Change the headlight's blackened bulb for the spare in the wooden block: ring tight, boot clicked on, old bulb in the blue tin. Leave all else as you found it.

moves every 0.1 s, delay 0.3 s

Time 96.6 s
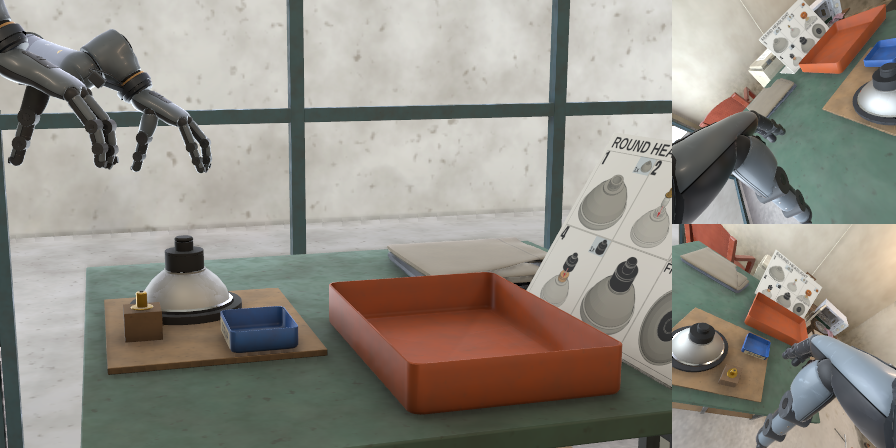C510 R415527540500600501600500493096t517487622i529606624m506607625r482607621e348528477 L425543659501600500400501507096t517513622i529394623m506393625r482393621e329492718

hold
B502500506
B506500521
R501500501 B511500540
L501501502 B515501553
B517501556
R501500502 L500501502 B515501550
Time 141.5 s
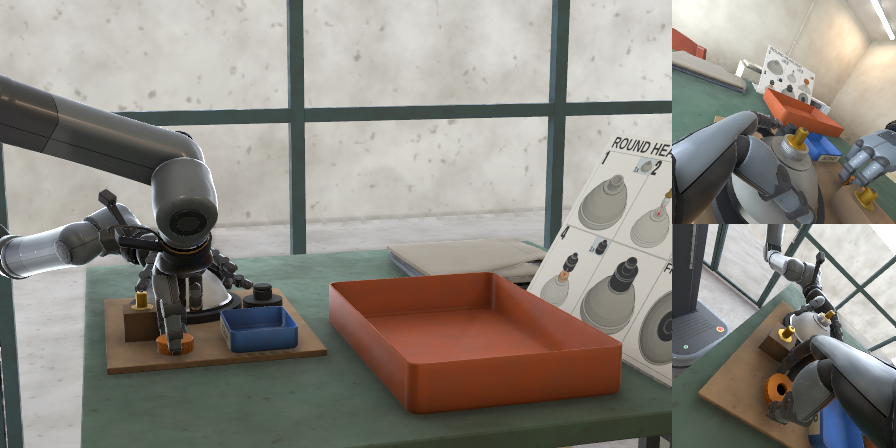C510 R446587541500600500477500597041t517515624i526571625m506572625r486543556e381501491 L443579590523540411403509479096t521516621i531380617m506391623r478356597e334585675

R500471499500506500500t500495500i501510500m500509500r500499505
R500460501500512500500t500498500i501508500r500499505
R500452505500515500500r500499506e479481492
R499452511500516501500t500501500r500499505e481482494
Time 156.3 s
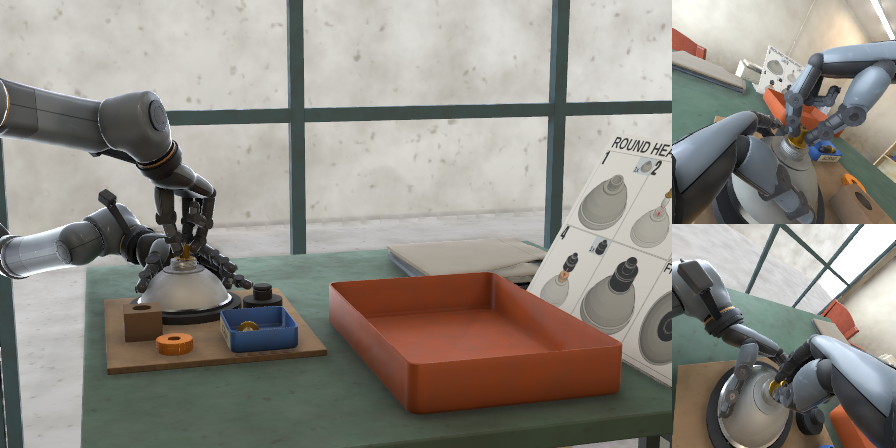C510 R441567591500600501551500586005t517536623i524557624m506558625r486542556e384504493 L442579590523540411403509479096t521516621i531380617m506391623r478356597e334585675

R501502499500498500500i500501500m500501500
R501500500500497500500t500499500i500502500m500502500
R501494500t500499500i500503500m500503500
R501486497500498501500t500498500i500503500m500503500
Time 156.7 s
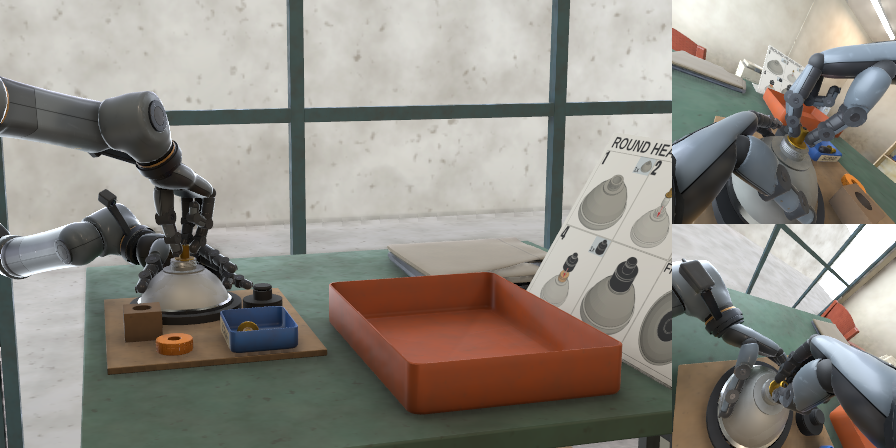C510 R441567591500600501550499587008t517534624i524558625m506559625r486542556e384504493 L442579590523540411403509479096t521516621i531380617m506391623r478356597e334585675

R502481485499493501500t500491500i501508500m500508500r500499504
R503481471499486500500t500487500i501513500m500512500r500498506
R504491457500482500500t500483500i502517500m500516500r500498507
R505502448501480500500t500482500i502518500m500517500r500499506
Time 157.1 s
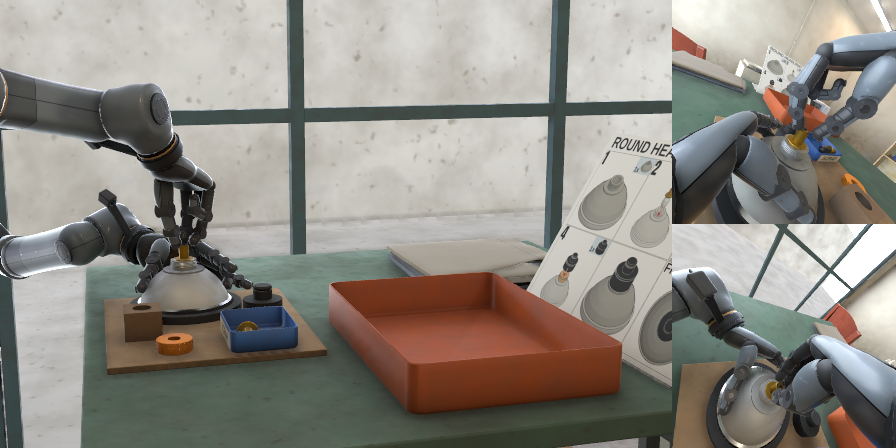C510 R441563589499600500546500589013t517532624i525561625m506562625r486542556e383502493 L442579590523540411403509479096t521516621i531380617m506391623r478356597e334585675

R505507445501479500500t500482500i502517500m500517500r500500504
R505508444500479500500
R505510444500479500500r500500501
R505513447500480501500r500500501e499503499
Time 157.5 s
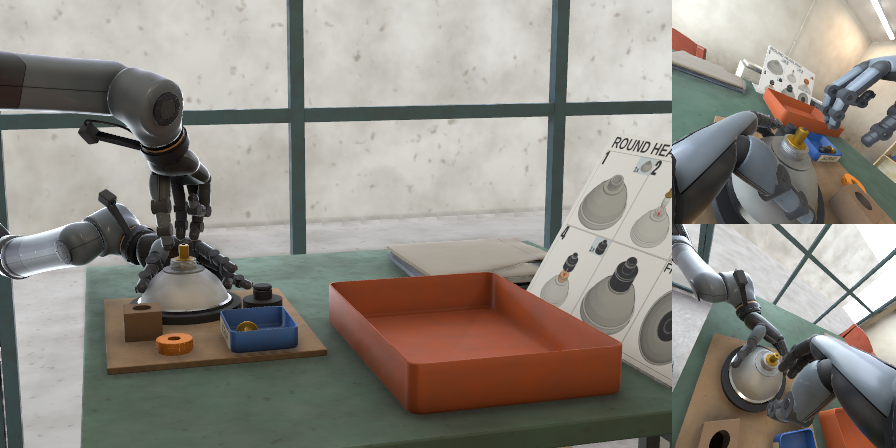C510 R443560573500600500525500597046t517516624i526578625m506579625r487540564e376500488 L442579590523540411403509479096t521516621i531380617m506391623r478356597e334585675

R505522457499482501500
R505530470499484500500
R503531484499488501500
R502525494499493501500
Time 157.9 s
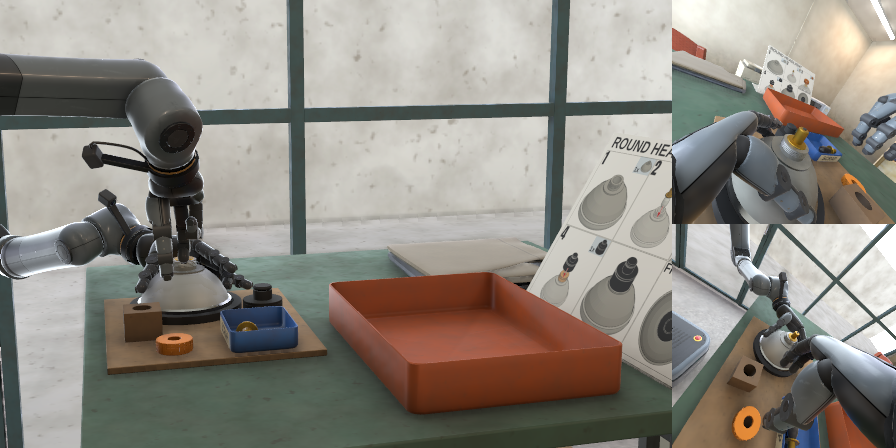C510 R446565547500600501491499600070t517503624i527589625m506590625r487540566e372502485 L442579590523540411403510479096t521516621i531380617m506391623r478356597e334585675

R501514499499497500500
hold
R500501500
hold
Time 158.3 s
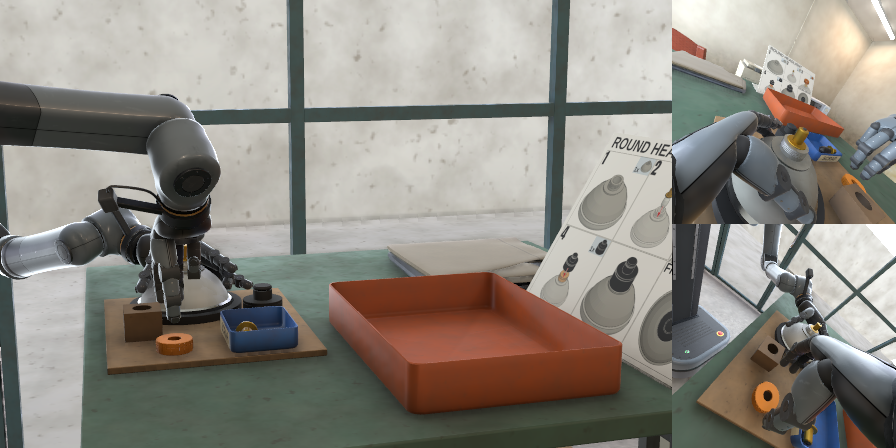C510 R446576541499600500476500597070t517503624i527589625m506590625r487540567e376507487 L443579590523540411403509479096t521516621i531380617m506391623r478356597e334585675

R501502500t500502500i500497500m500497500
R501510500t500504500i500495500m500495500
R501519500i500495500
R501523499t500504500i500495500m500495500
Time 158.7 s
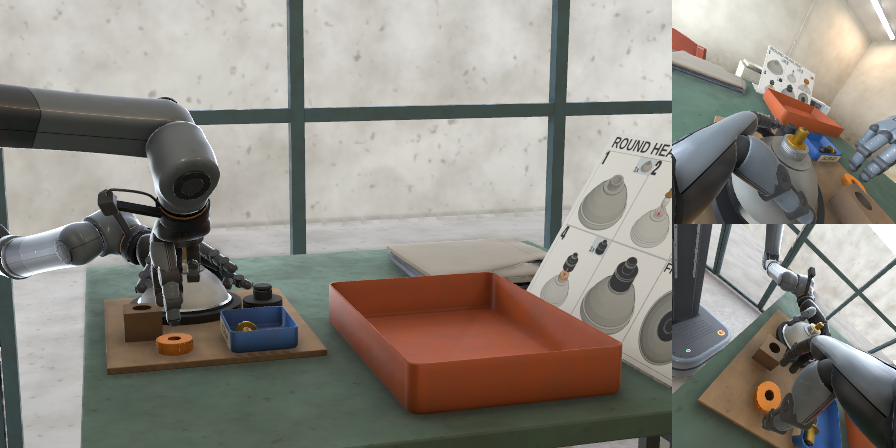C510 R446577541500600500476500597070t517503624i527589625m506590625r487540567e376507487 L443579590523540411403509479096t521516621i531380617m506391623r478356597e334585675

R501521499t500504500i500495500m500495500
R501516500i500495500m500495500
R501510500t500504500i500495500m500495500
R501505500t500504500i500495500m500495500
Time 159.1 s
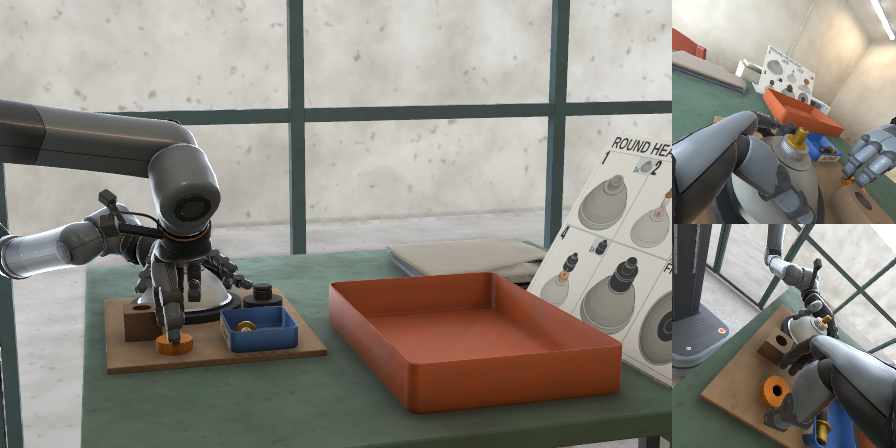C510 R446584541500600500476500597059t517508624i527583625m506584625r487540567e377510487 L443579590523540411403509479096t521516621i531380617m506391623r478356597e334585675

Rt500504500i500495500m500494500
Rt500504500i500495500m500494500
Rt500504500i500495500m500494500
Rt500504500i500495500m500494500
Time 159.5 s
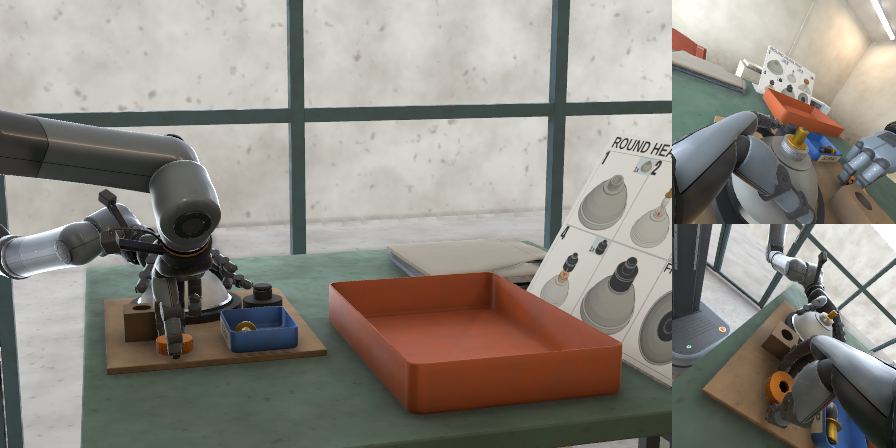C510 R446588541500600500476500597049t517512624i526577625m506578625r487540567e378512487 L443579590523540411403509479096t521516621i531380617m506391623r478356597e334585675

Rt500500499i500495500m500500499
R501500500t500505500i500498500m500497499
R501495500t501514498i500496499m500494498r500500498
R500488500500498500500t502521497i500493498m500491497r500500497
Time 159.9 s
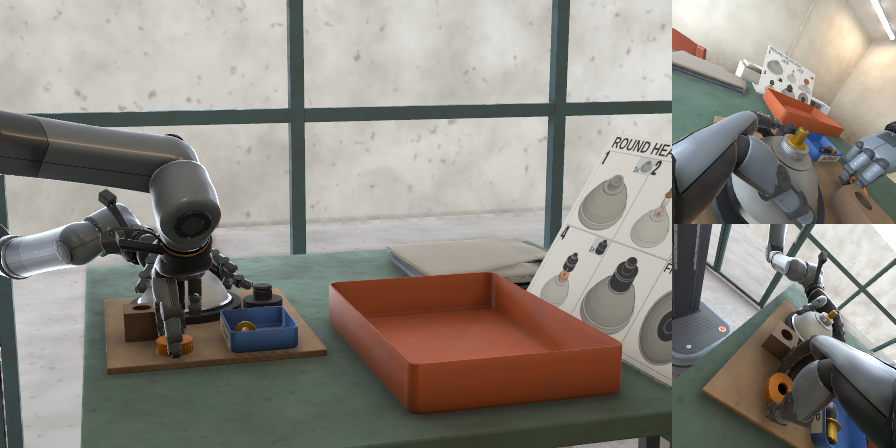C510 R446588541500600500476500597042t517514624i526572625m506572625r487540567e378512487 L442579590523540411403509479096t521516621i531380617m506391623r478356597e334585675

R500477500500489500500t502521496i499492498m500490497
R500467500500479500500t501522496i499489498m500488497r500500497e510492508
R501457502500470500500r500500497e517490514
R500452507500463500500e522491519
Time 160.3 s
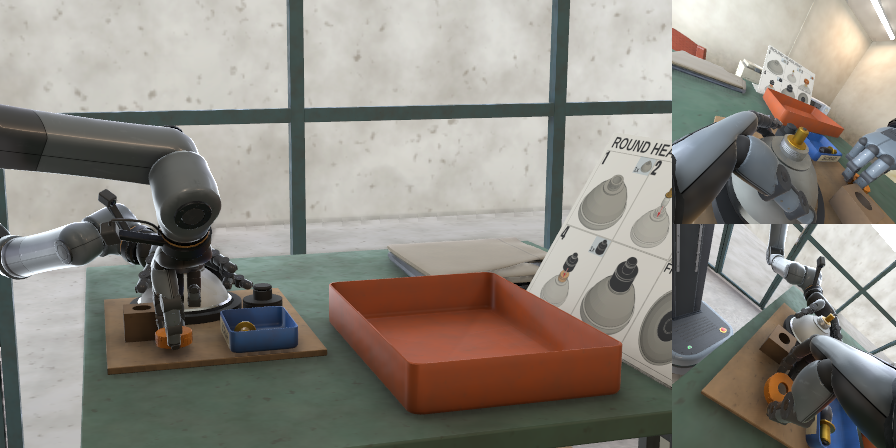C510 R446584541500600500472500596039t517516624i526571625m506572624r487540564e378511487 L442579590523540411403509479096t521516621i531380617m506391623r478356597e334585675

R499457521500461500500t502521496r500500497e527493525
R498467537499460500500
R497483548499460500500
R498496554499461500500r500501498
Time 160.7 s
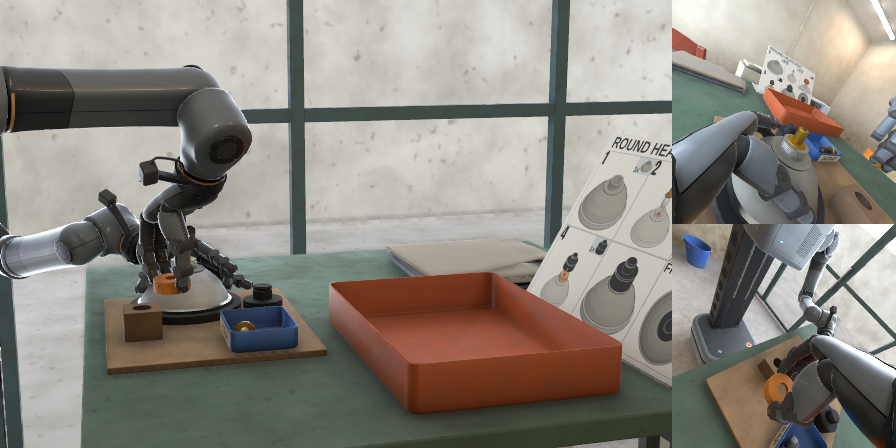C510 R446565543501600501432500573039t516516624i526570625m506571625r487540561e384507492 L443579590523540411403509479096t521516621i531380617m506391623r478356597e334585675

R497502557499461501500e532497551
R497502557500461500500e526483554
R497501552500464500500r500501498e519477554
R497501545500470500500e512478549
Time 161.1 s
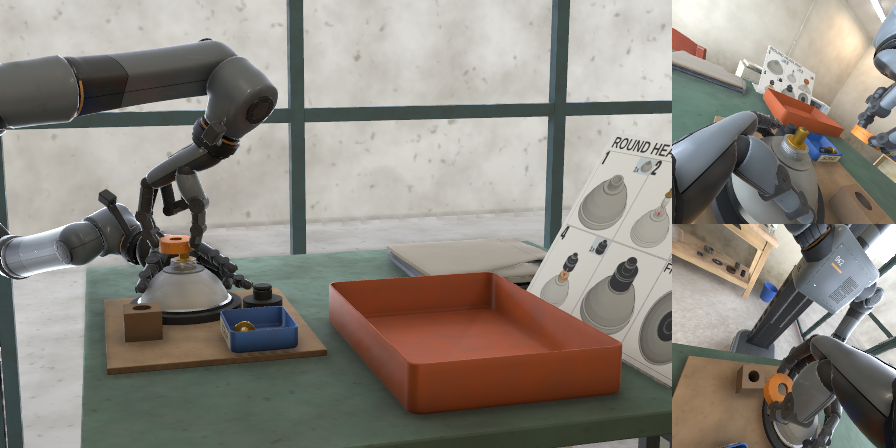C510 R444559564500600500402500522039t516516624i526570625m506571625r487541558e397508508 L443579590523540411403509479096t521516621i531380617m506391623r478356597e334585675

R498501534500479500500e506483538
R499501524500488499500e502487526
R500501512
R501501503501499500500
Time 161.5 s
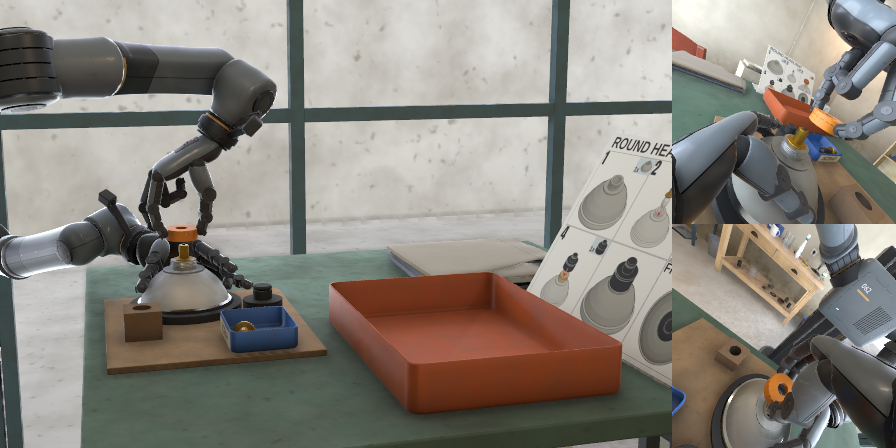C510 R442559586500600500404499472039t516516624i526570625m506571625r487542556e405500531 L443579590523540411403509479096t521516621i531380617m506391623r478356597e334585675

hold
hold
R501505499499500499500
R501509499497500498500
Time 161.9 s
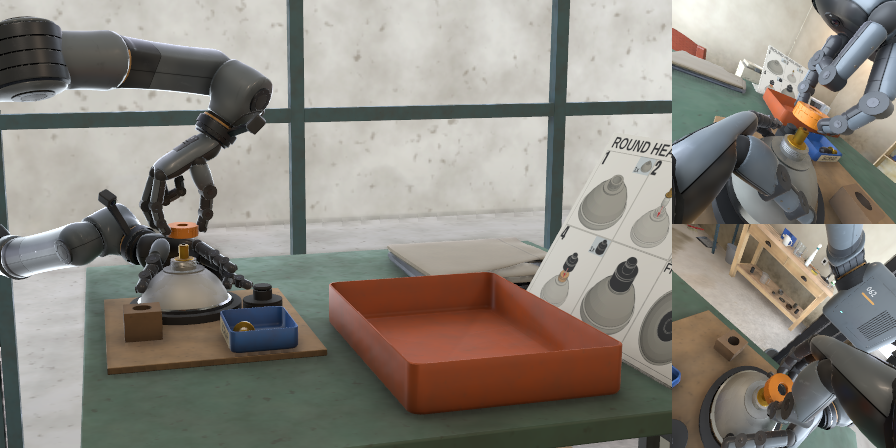C510 R442559590500600500406500465039t516516624i526570625m506571625r486542556e406497538 L443579590523540411403509479096t521516621i531380617m506391623r478356597e334585675

R501514499t503522496r500501500
R501516500
R501516500
R501515500
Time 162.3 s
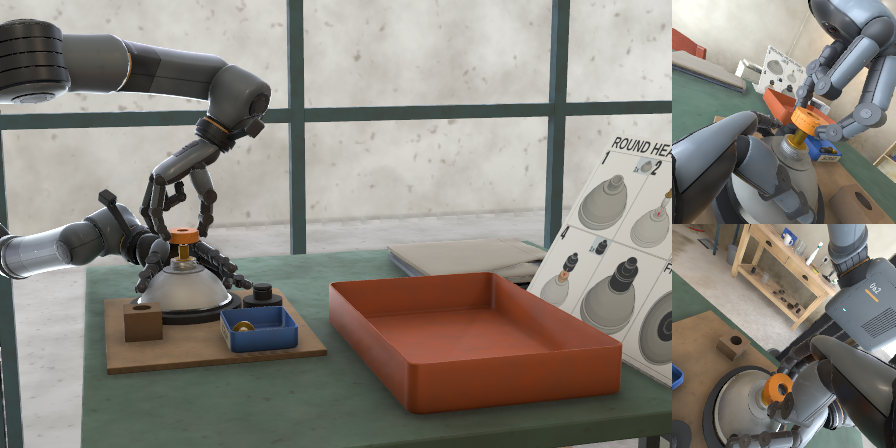C510 R442562590502600498406501465039t516516624i526570625m506571625r486542556e406498538 L443579590523540411403509479096t521516621i531380617m506391623r478356597e334585675

R500512500
R500508500500501500500e501500502
R501504500500504500500
R501502500500509500500
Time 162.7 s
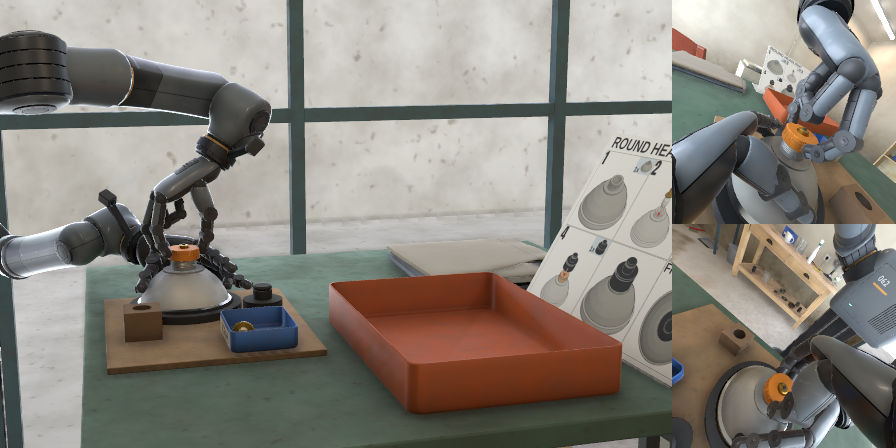C510 R442568590502600498406501465039t517516624i526570625m506571625r486543556e407501539 L443579590523540411403509479096t521516621i531380617m506391623r478356597e334585675

R501502500500519500500
R501502500500529500500
R501502499501540501500e495498477
R501502499501549501500
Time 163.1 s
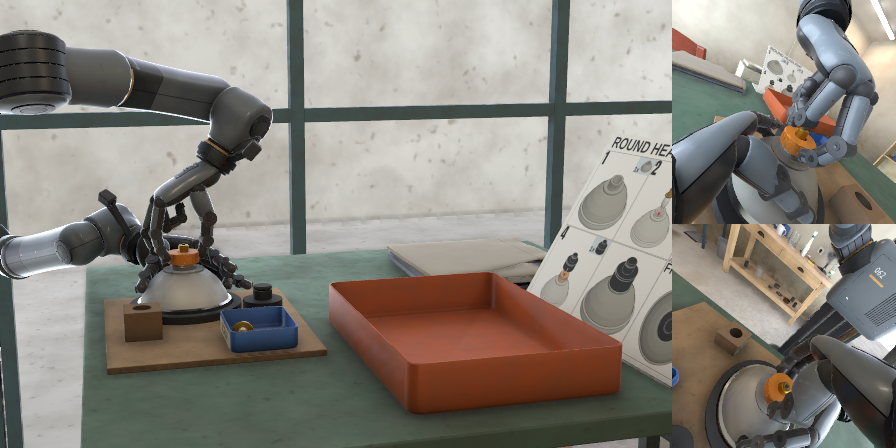C510 R441569590502600497403501475039t517516624i526570625m506571625r486543556e407501538 L442579590523540411403509479096t521516621i531380617m506391623r478356597e334585675

R502501499501553501500e487491462
R502501499501554501500
R502501499501554501500
R502502499501554500500e475484460
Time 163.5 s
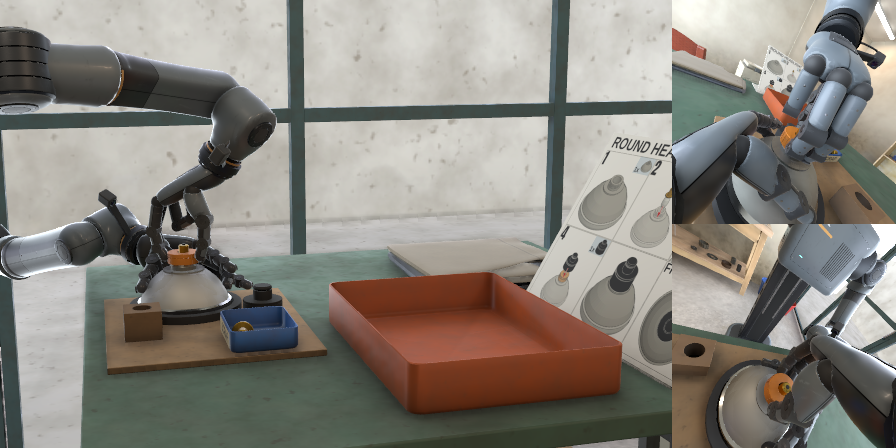C510 R441570590501600497407502537039t516516624i526571625m506571625r486543556e405500529 L442579590523540411403509479096t521516621i531380617m506391623r478356597e334585675

R502502498501554500500
R502502498501553500500e473474474
R502502498501545500500
R502503498501537500500
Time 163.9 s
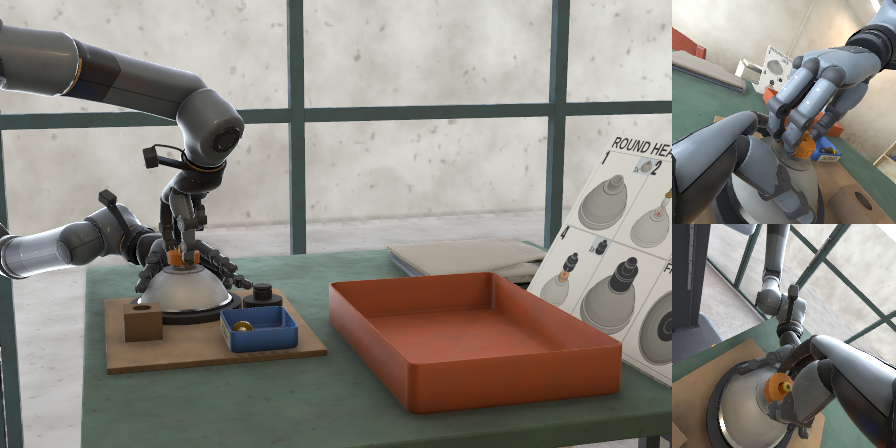C510 R441570590500600498462502593039t516516624i526571625m506572625r486543556e397494512 L442579590523540411403509479096t521516621i531380617m506391623r478356597e334585675

R502503499501534500500e486465508
R501503500501527500500
R501502500501517500500
R501503500500512500500
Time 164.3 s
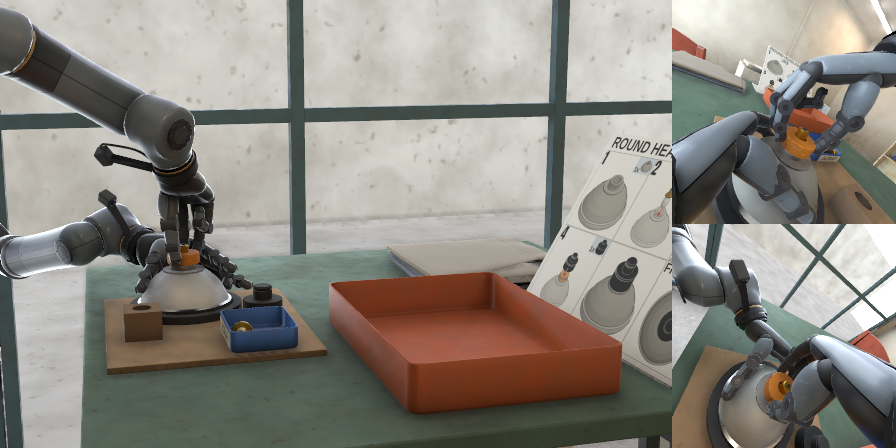C510 R442569591500600499525501597039t517517624i526572625m506572625r486543556e388484505 L442579590523540411403510479096t521516621i531380617m506391623r478356597e334585675

R503502499500511500500e496476522
R502502499500511500500e497489510
R501503500500511500500
R501502499500511500500
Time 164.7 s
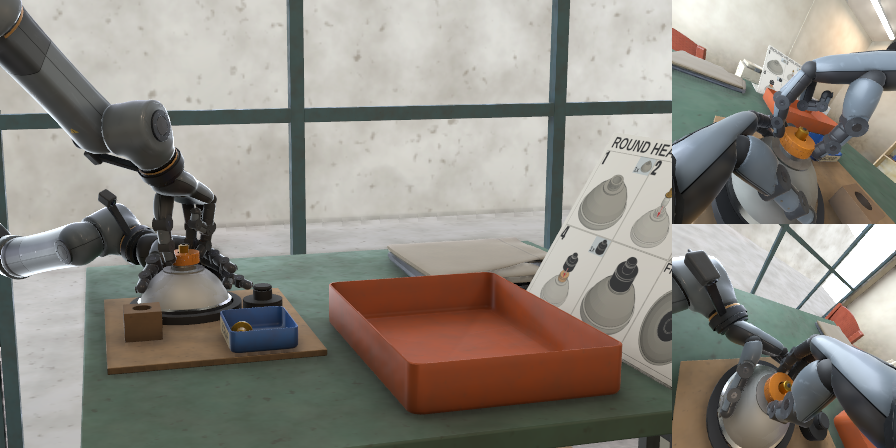C510 R442569591500600500549500587039t517516624i526571625m506572625r486543556e384470513 L442579590523540411403509479096t521516621i531380617m506391623r478356597e334585675

R502502499500511500500e501523477
R501502499500511500500
R501502499501513500500e501520484
R501503499500527501500e505527484
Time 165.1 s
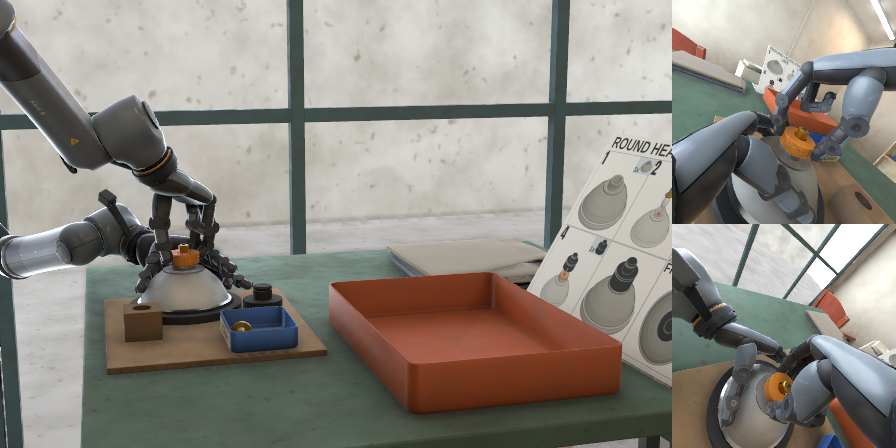C510 R441569591500600499562500579039t517516624i526571625m506572625r486543556e383470511 L442579590523540411403509479096t521516621i531380617m506391623r478356597e334585675

R502502498500544501500
R502502499500552500500
R501502500500554500500e521499528
R500502500500554500500
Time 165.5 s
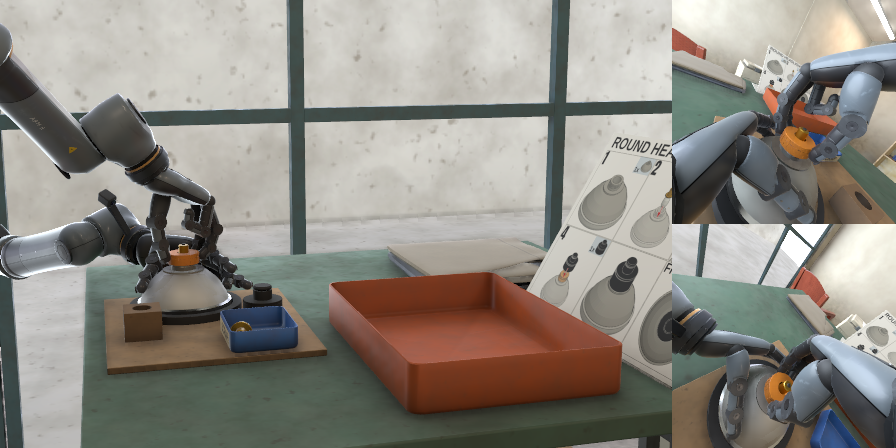C510 R442569591499600499584501555039t517517624i526571625m506572625r486543556e385480504 L442579590523540411403509479096t521516621i531380617m506391623r478356597e334585675

R500502500500554500500e522495543
R499502500500553500500
R499502501499552500500
R498502501499543501500e514504537
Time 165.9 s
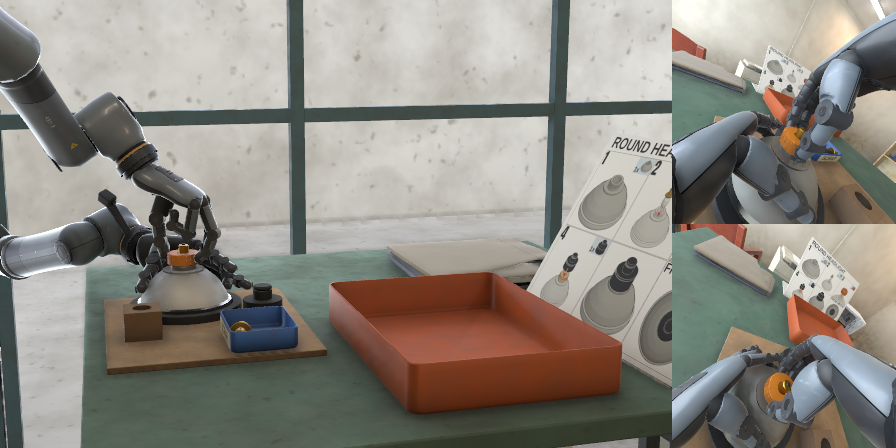C510 R442569591500600500597500478039t517516624i526571625m506572625r486543556e393481514 L442579590523540411403509479096t521516621i531380617m506391623r478356597e334585675

R498501501499532501500
R498501501499518501500t503520496i499488497m500488496
R498502502500507501500
hold
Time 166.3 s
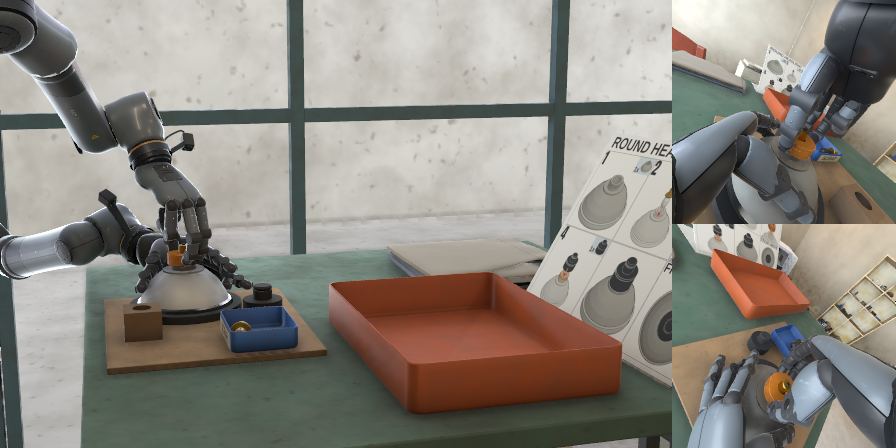C510 R443569590501600500561500420039t517517624i526572625m506572625r486543556e399482531 L442579590523540411403509479096t521516621i531380617m506391623r478356597e334585675

hold
R499501502500499500500t501511499i499493499m500493498
R499501502500498500500t500501500i500499500m500499500
R500502501500497501500t500499500i500501500m500501500
R500502501500497501500t500498500i500501500m500501500
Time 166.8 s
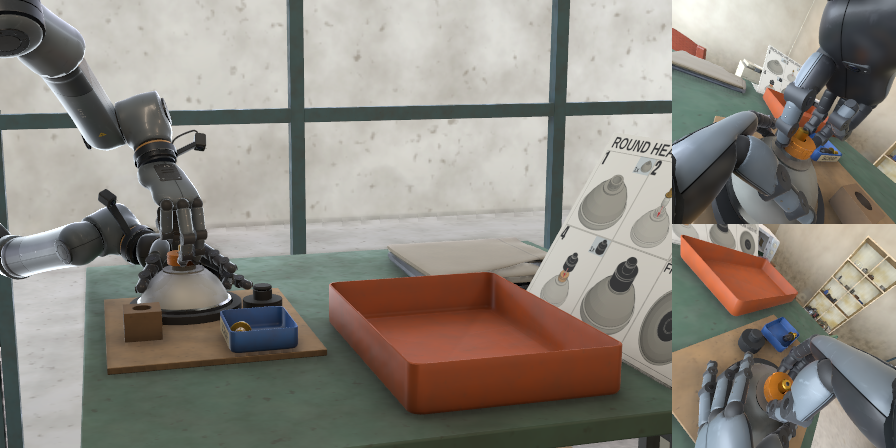C510 R442569590500600500551500414039t518517623i526572625m506572625r486543556e401482534 L442579590523540411403509479096t521516621i531380617m506391623r478356597e334585675

R500501501500496500500t500498500i500501500m500501500
R500501501500493500500t500497500i500502500m500502500
R501501501500482500500t499494500i501508499m500508499r500499503
R502501501500470500500t499496500i501508499m500508499r500499505e492495479
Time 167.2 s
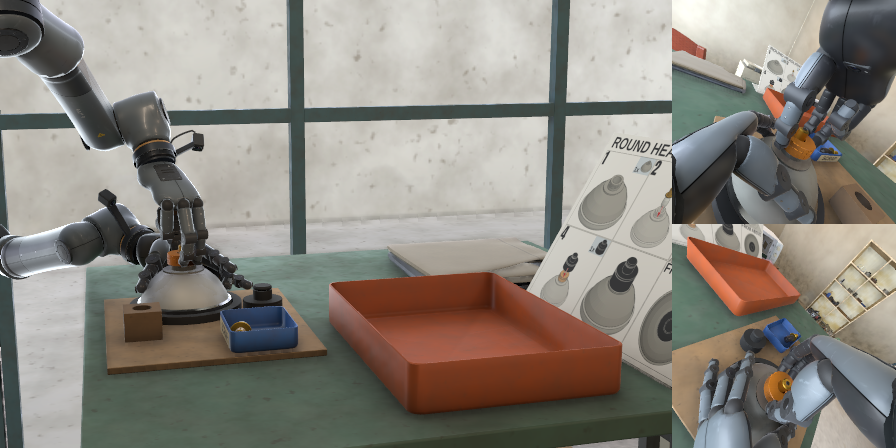C510 R442569591500600500554500416043t518516624i526575625m506575626r486543556e401482534 L442579590523540411403509479096t521516621i531380617m506391623r478356597e334585675

R502501500500457500500t499499500i501505499r500499505
R502500500501447500500i500501500m500501500r500499505e481498456
R501501498501443500500i500498500m500498500r500499505
R500500498501442499500r500499504e474505453
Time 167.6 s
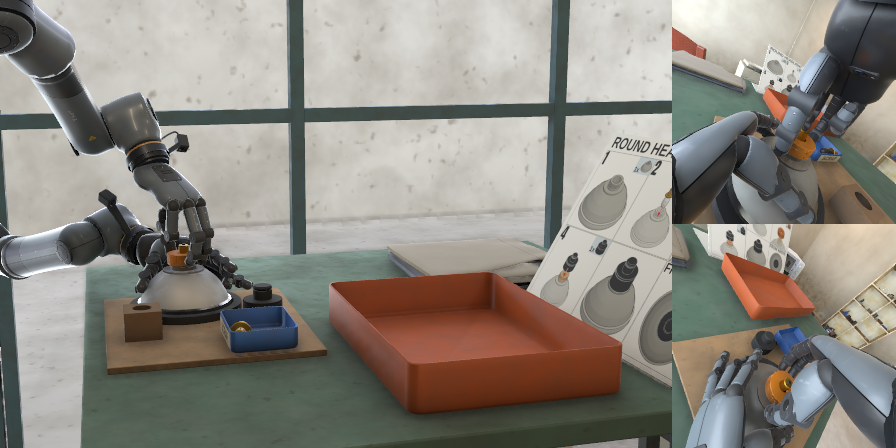C510 R442569591500600499575500433054t518511624i527582625m506582625r487542559e399481529 L442579590523540411403509479096t521516621i531380617m506391623r478356597e334585675

R501501499501443500500r500499503
R501500499501445500500e479501474
R502500499501457499500
R502499500501471499500e493488501
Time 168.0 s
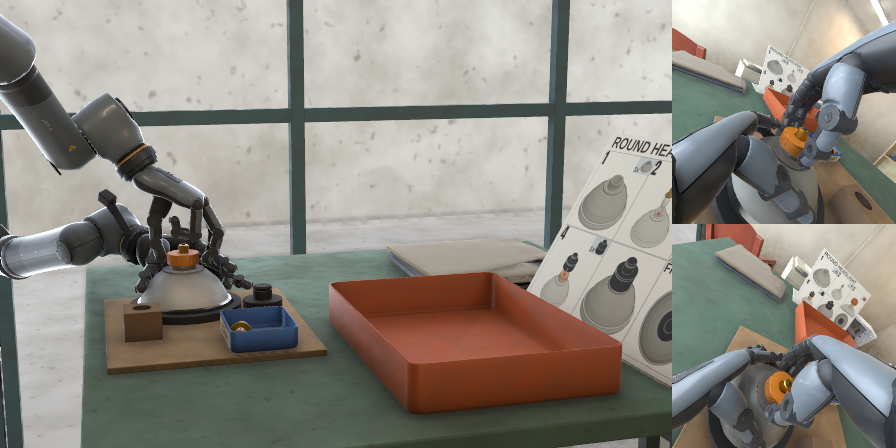C510 R442570591500600499599500510054t517512624i527582624m506582625r487541565e390482510 L442579590523540411403509479096t521516621i531380617m506391623r478356597e334585675

R501501500501479501500
R501500500500481501500
R501501500500480500500
R502500500500480499500e502495507
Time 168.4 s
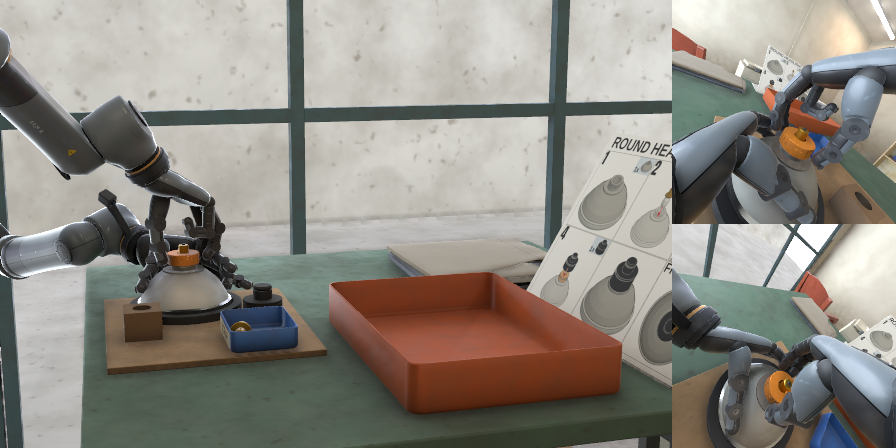C510 R441570591500600499573500569053t517512624i527582624m506582625r487540566e384480504 L442579590523540411403509479096t521516621i531380617m506391623r478356597e334585675

R501500500500479500500
R500501499500477501500e507530484
R499501498500476501500
R500501498500476500500
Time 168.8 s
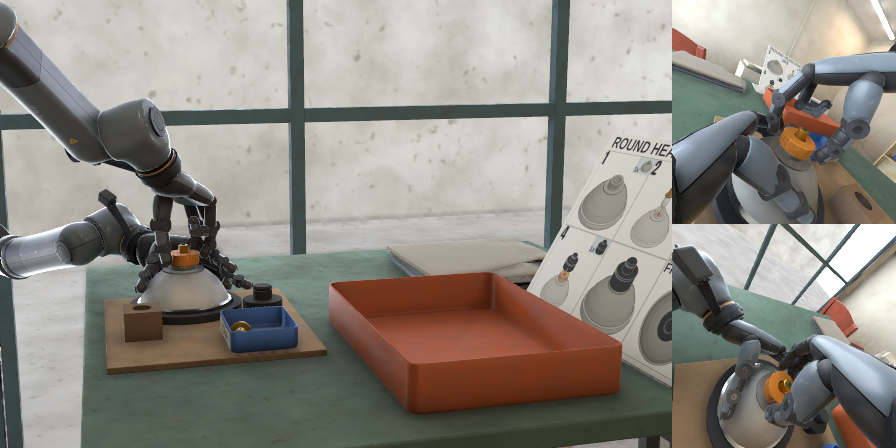C510 R441570591500600500552500585053t517512624i527582624m506582625r487540566e384475508 L442579590523540411403509479096t521516621i531380617m506391623r478356597e334585675

R500500500500473500500
R500500500499463500500
R501500499500452500500e524524520
R501501499500445500500
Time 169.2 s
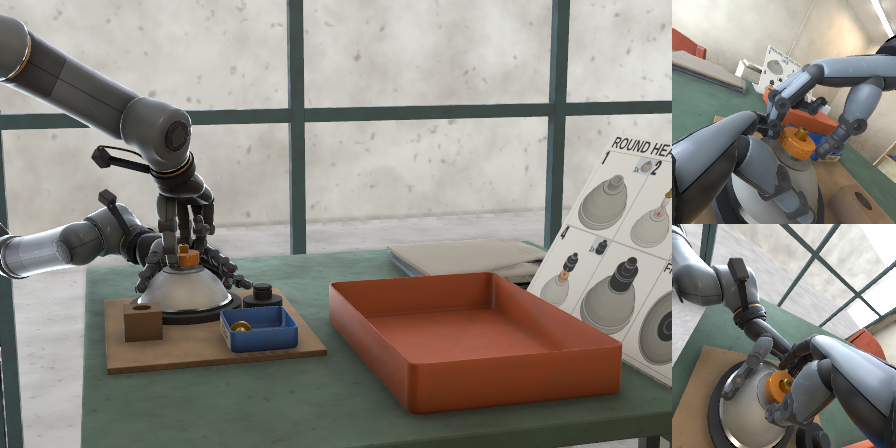C510 R441570590500600500517500599053t517512624i527582624m506582625r487540566e387486503 L442579590523540411403509479096t521516621i531380617m506391623r478356597e334585675

R501501500500442500500e528519539
R501501500500441500500
R502501500499441500500e522513548
R502502500499442499500e517505548
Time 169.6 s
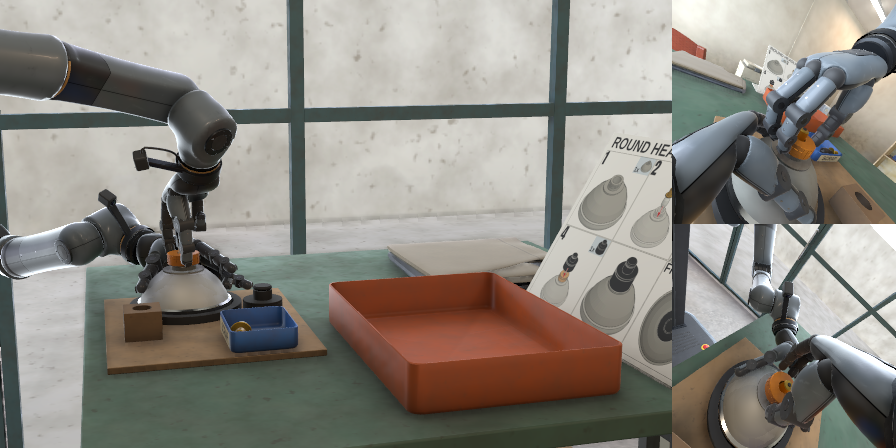C510 R441570590501600500452500588053t517512624i527582624m506582625r487540566e396497510 L443579590523540411403509479096t521516621i531380617m506391623r478356597e334585675

R502502501499443499500e512500545
R502501500498453499500
R502501499498466499500
R502501499498482499500
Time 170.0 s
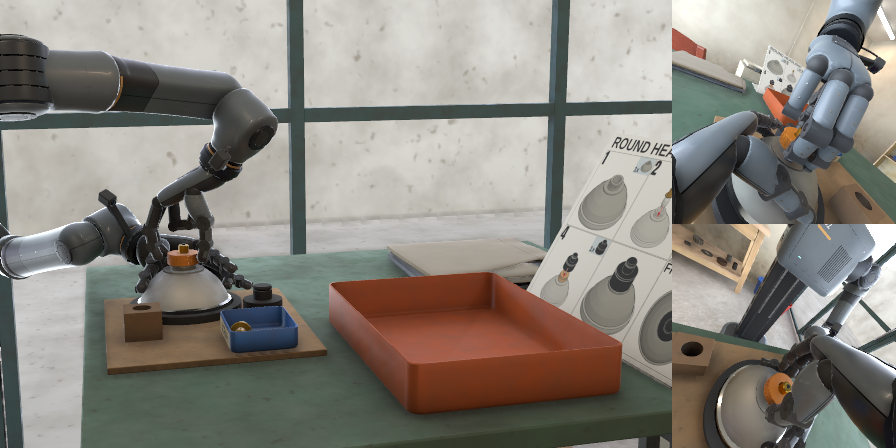C510 R441570590500600502402499518053t517512624i527582624m506582625r487540566e405502529 L443579590523540411403509479096t521516621i531380617m506391623r478356597e334585675

R501501500499494499500
R501500500
hold
hold
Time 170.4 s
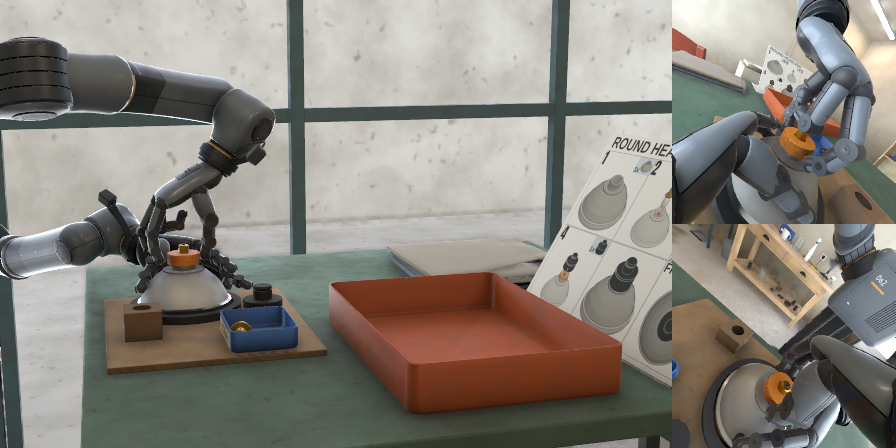C510 R442570590499600500406499466053t517512624i527582624m506582625r487540566e407503538 L442579590523540411403509479096t521516621i531380617m506391623r478356597e334585675

hold
R501501500499501500500t500505500i500495500m500495500
R501501500500502500500
R501501500500502500500i500495500m500495500
R501501500500502500500t500499500i500495500m500495500
